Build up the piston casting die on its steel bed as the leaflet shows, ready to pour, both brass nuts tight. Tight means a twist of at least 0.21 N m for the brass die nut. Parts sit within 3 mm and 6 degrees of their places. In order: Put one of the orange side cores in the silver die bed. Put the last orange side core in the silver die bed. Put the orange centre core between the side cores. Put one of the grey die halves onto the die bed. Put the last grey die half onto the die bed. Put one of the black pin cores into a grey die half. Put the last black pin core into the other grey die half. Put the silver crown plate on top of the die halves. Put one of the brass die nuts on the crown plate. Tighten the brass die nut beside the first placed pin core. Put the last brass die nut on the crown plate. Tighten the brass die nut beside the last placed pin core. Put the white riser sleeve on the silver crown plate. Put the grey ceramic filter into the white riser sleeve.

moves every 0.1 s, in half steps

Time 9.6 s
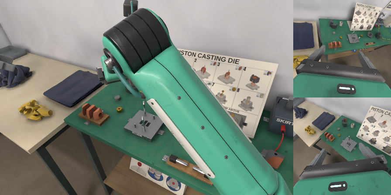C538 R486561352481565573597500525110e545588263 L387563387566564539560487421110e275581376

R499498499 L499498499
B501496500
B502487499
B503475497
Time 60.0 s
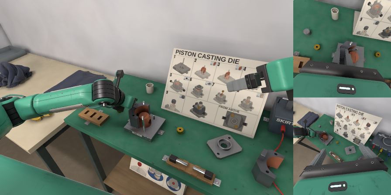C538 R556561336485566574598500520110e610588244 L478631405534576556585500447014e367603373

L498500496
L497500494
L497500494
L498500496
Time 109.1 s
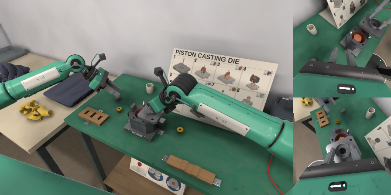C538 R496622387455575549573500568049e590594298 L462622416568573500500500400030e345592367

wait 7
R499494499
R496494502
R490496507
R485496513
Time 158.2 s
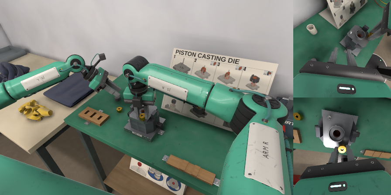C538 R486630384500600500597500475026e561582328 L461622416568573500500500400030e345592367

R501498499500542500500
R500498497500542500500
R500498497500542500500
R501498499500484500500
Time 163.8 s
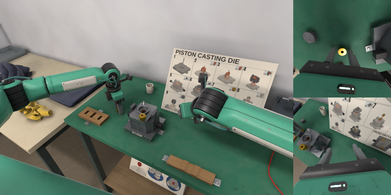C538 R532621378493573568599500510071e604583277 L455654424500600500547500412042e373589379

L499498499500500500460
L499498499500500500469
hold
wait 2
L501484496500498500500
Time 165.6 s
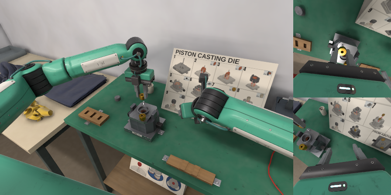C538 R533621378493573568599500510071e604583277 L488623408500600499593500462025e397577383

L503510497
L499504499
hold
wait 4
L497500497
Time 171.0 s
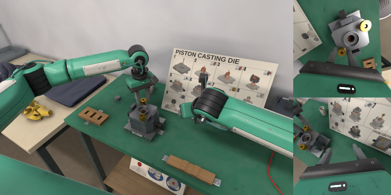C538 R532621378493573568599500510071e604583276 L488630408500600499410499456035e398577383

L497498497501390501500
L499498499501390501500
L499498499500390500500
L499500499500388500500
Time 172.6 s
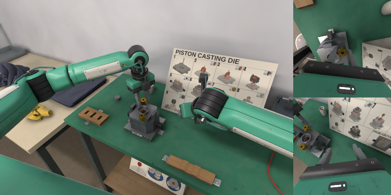C538 R533621378493573568599500510071e604583276 L488630408500600500581500559035e398583382

L499498499500388500500
L497498497501388501500
L497500497501398501500
L499498499500436500500
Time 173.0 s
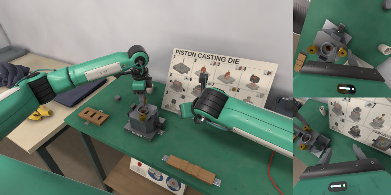C538 R533621378493573568599500510071e604583276 L488630408500600500508500600035e399585382

hold
L499498499500496500500
hold
hold
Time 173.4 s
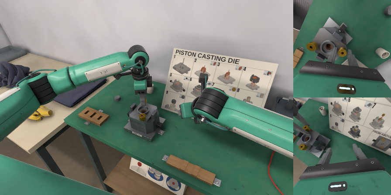C538 R533621378493573568599500510071e604583276 L488630408499600500503500600035e399586382

L497492500500500500486
L497488500
hold
hold
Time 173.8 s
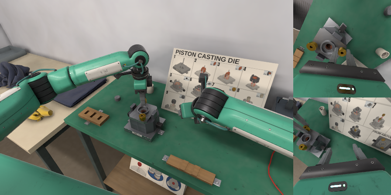C538 R533622378493573568599500510071e604583276 L488630408499600500503500600027e399586382

L499490499501500499492
L499490499501508499504
L499492499500546500500
L499492499499588499500
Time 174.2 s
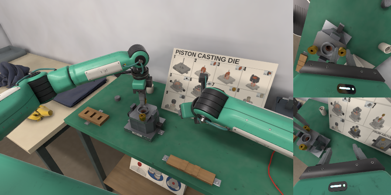C538 R532621378493573568599500510071e604583276 L488630408499600500526500597025e399585382

L499492499500608497500
L497492497500610500500
L497492497500610500500
L497492497500612500500
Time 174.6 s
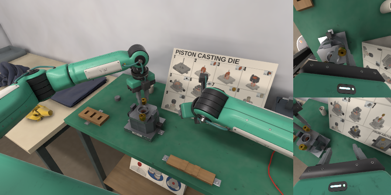C538 R533621378493573568599501510071e604583276 L488630408500600500588501547025e398583382

L497492497500612500500
L497492497499610499500
L497492497499610499500
L497492497500612500500
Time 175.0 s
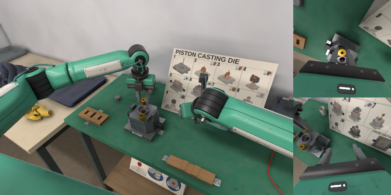C538 R533621378493573568599501510071e604583276 L488630408500600500597500477025e398581383

L497492497500612500500
L497492497500610500500
L497492497500610500500
L496492499499612499500
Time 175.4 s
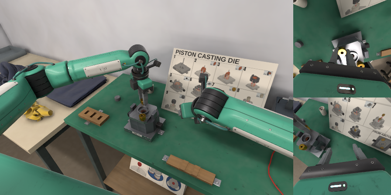C538 R533621378493573568599500510071e604583276 L488630408499600500539500408025e398579383

L496492499499612499500
L496492499500610500500
L496492499500610500500
L496492499500612500500
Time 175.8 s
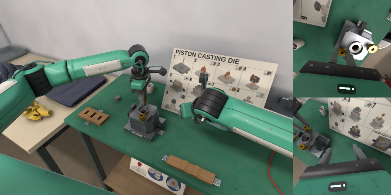C538 R533621378493573568599501510071e604583276 L488630408500600500459500409025e398577383

L496492499500612500500
L496492499500610500500
L496492499500610500500
L496492499500612500500
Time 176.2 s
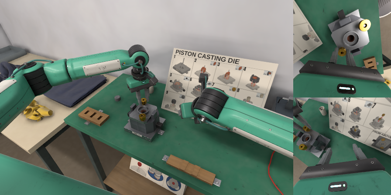C538 R533621378493573568599501510071e604583276 L488630408500600500405500469025e398576383

L496492499500612500500
L496492499500610500500
L497492500500610500500
L497492500500610500500
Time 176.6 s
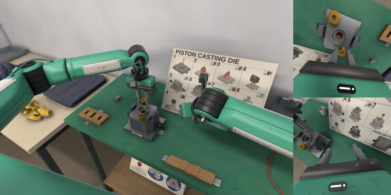C538 R533621378493573568599500510071e604583276 L488630408500600500413500549025e397575383

L497492500500612500500
L497492500500604500510
L499492499500566500500
hold
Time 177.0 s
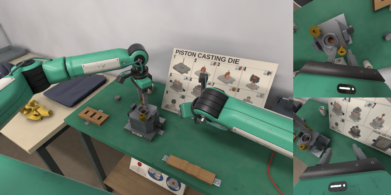C538 R532621378493573568599500510071e604583276 L488629408500600500456500590035e397574383

L497500497
L496500499500492500500
L497500497500454500500
L499500499500412500500
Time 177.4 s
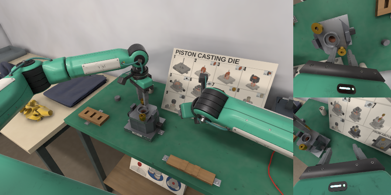C538 R532621378493573568599500510071e604583276 L488629408500600500444500583035e397574383

L499498499500392500500
L499498499500390500500
L497498497500390500500
L497498497500388500500
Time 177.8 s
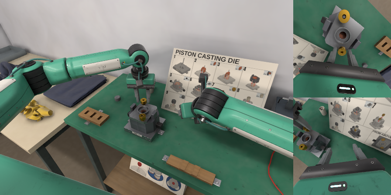C538 R533621378493573568599500510071e604583276 L488629408499600500400499506035e398575383

L499498499500388500500
L499498499500390500500
L497498497500390500500
L497498497500388500500
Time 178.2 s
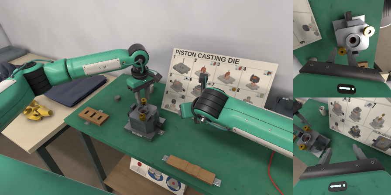C538 R533621378493573568599500510071e604583276 L488629408499600500428499430035e398576383

L499498499500388500500
L499498499501390501500
L499498499501390501500
L499498499501390499500
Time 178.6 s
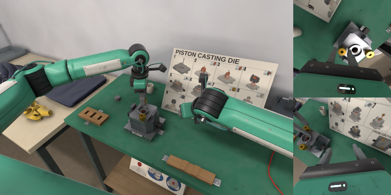C538 R533621378493573568599500510071e604583276 L488629408499600500492499400035e398577383

L496498499501388499500
L496498499500388500500
L499498499500390500500
L500498497500390500500
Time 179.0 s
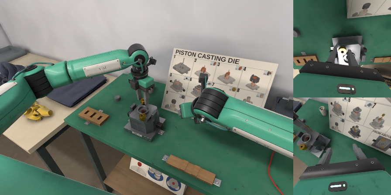C538 R532621378493573568599500510071e604583276 L488629408500600500575500434035e398579383

L499498499500388500500
L499498499501388501500
L497498497501390501500
L497498497500390500500
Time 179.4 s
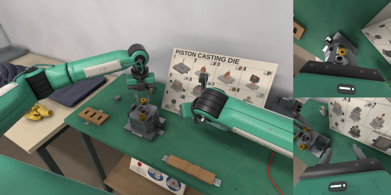C538 R533621378493573568599500510071e604583276 L488629408500600500599500511035e398581383

L497498500500390500500
L499500499500388500500
L499500499500388500500
L499498499500390500500
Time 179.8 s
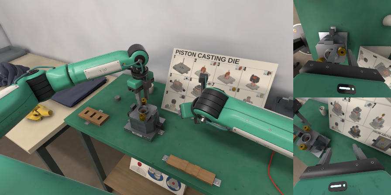C538 R533621378493573568599500510071e604583276 L488629408500600500559500581035e398583382

L499496499500390500500
L497498497500396500500
L497498497500434500500
hold
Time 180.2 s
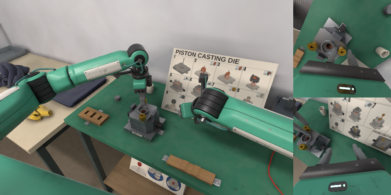C538 R532621378493573568599500510071e604583276 L488629408500600500503500600035e398585382

hold
L499500499500500500500
hold
L497498497500500500486
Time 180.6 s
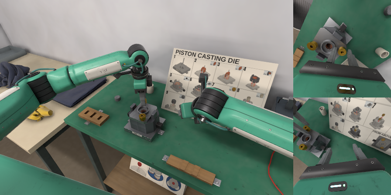C538 R533621378493573568599500510071e604583276 L488629408500600500503500600035e399585382

hold
hold
hold
L499498499500508500493
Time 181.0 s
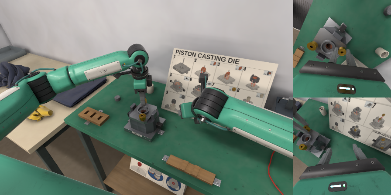C538 R533621378493573568599500510071e604583276 L488629408500600500503500600026e399585382

L499498499500546500500
L499498499500588500500
L499498499500606500500
L497498497500610500500
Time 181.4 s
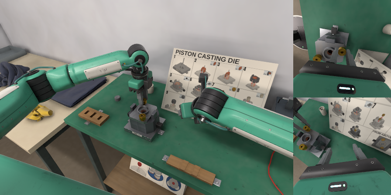C538 R532621378493573568599500510071e604583276 L488629408500600500562500579025e399583382

L497498497500612500500
L497498497500612500500
L497498497500610500500
L497498497500610500500
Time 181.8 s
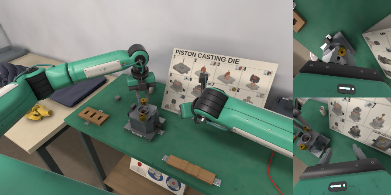C538 R533621378493573568599500510071e604583276 L488629408500600500598500518025e398581383

L497498497499610499500
L497498497499612499500
L497498497500612500500
L497498497500610500500
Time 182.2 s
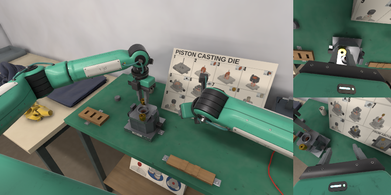C538 R533621378493573568599500510071e604583276 L488629408500600500573500432025e398579383

L496498496500610500500
L496498496500612500500
L494498497499612501500
L496498499499610501500
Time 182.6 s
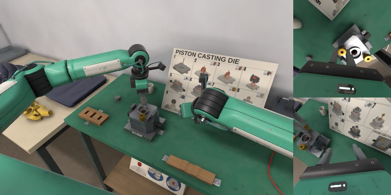C538 R533621378493573568599501510071e604583276 L488630408499600500499500400025e398578383

L496498499499610501500
L496498499500612500500
L496498499500612500500
L496498499499610501500
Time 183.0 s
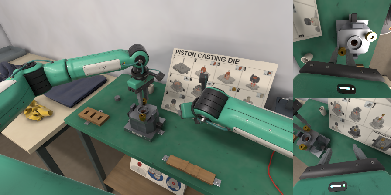C538 R533621378493573568599500510071e604583276 L488630408500600500426500433025e398576383

L496498499499610501500
L496498499500610500500
L496498499500610500500
L496498499499612501500
